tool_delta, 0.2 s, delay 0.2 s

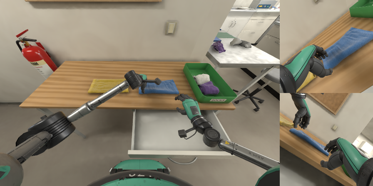R 221 450 309, -14 73 67, -8 -68 73, 41, tips 15 19 124, 21 75 126, 4 75 125, -12 76 122, -27 78 109. L 27 431 422, 13 98 13, -15 15 -98, 47, tips 15 -16 124, 21 -78 126, 4 -78 126, -13 -78 121, -28 -81 109. Base. Head 0 43. Camera 1316, 0 75 66, 100 0 0

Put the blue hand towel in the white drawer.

R483554529531504501504t500498500i500502500m500502500r500502500l500502500 L500500500500500500501t500500500i500500500m500500500r500500500l500501500 B500500500
